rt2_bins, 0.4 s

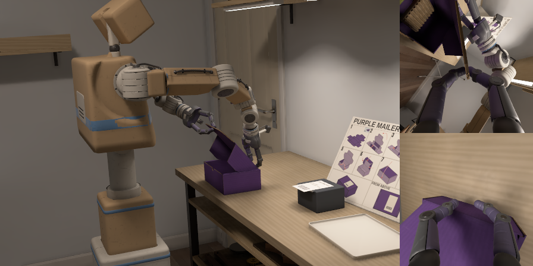R 528 -15 926, 23 38 -90, 13 -93 -36, 30, tips 0 -24 146, 0 23 147. L 372 20 1075, 41 -85 -32, 61 -1 79, 0, tips 0 7 146, 0 -6 146. Base. Camera -336 -1892 1458, 32 93 -19, 94 -34 -6

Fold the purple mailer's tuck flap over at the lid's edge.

0 123 132 122 128 128 128 194 128 128 128 128 128 128 122 128 110 127 48 128 255 128 128 128 128 128 128 128 128 128
